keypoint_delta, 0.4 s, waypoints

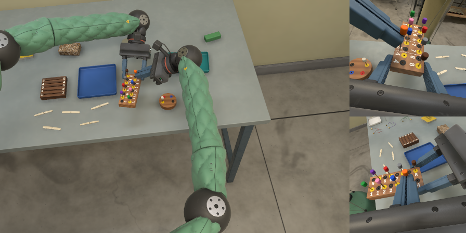R -150 905 741, -86 50 11, 12 -1 99, 1. L -179 947 766, -10 50 -86, -99 0 11, 60. Camera 1074, -2 85 53, 100 2 0

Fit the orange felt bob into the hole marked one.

R501502447499500496500500505 L500500500510499499490500501
